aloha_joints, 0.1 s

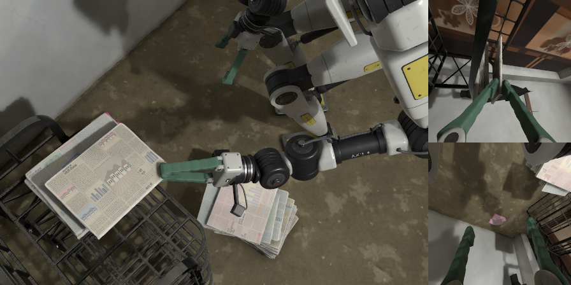R joints 67 11 -92 120 -7 -108 98, 356 10 479, 43 0 -90, 0 100 0, 124. L joints 9 16 5 114 12 24 -69, 547 419 646, 96 2 28, -28 3 96, 7. Torso joints 152. Camera 479 748 1407, -5 -45 -89, -99 13 -1
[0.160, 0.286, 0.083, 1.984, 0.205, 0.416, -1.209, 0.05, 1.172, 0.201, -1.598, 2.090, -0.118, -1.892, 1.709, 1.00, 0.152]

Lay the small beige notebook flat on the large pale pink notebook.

[0.050, 0.281, 0.097, 2.046, 0.226, 0.480, -1.233, 0.00, 1.172, 0.201, -1.598, 2.090, -0.118, -1.891, 1.709, 1.00, 0.152]
